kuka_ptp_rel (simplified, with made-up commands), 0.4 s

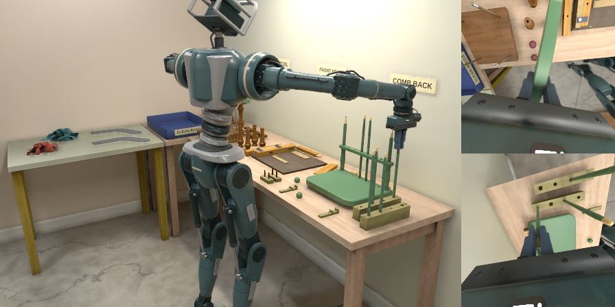R joints 78 79 -89 70 -88 80 96, 414 -594 268, 0 1 -100, -96 27 1, 9. L joints 83 74 -79 85 88 -93 -23, 453 485 344, 1 -1 -100, -56 -83 0, 19. Torso joints 498. Base. Camera -1093 -1320 765, 63 71 -31, 74 -67 -3

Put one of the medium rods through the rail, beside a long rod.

R: PTP_REL {A1 1.82, A2 0.62, A3 1.18, A4 0.85, A5 -0.72, A6 2.89, A7 0.33}
R: GRIP(0.4)
L: PTP_REL {A1 -0.02, A2 0.06, A3 0.00, A4 0.02, A5 0.02, A6 0.03, A7 -0.04}
L: GRIP(0.1)
